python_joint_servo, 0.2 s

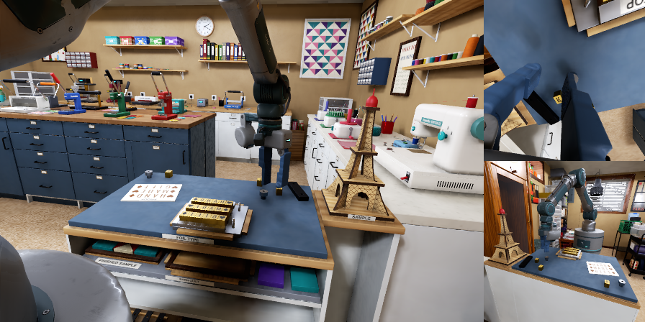R joints 7 47 87 -2 47 16, 650 -86 81, -1 -3 -100, 38 93 -3, 38. Torso joints 206. Base. Camera 11 -259 340, 89 35 -30, 38 -92 3
arm.servo_j([0.127, 0.818, 1.510, -0.038, 0.813, 0.287])
arm.gripper.move(0.038)
torso.move(0.206)
base.move(0.000, 0.000, 0.000)

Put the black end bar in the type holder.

arm.servo_j([0.160, 0.909, 1.326, -0.022, 0.895, -0.161])
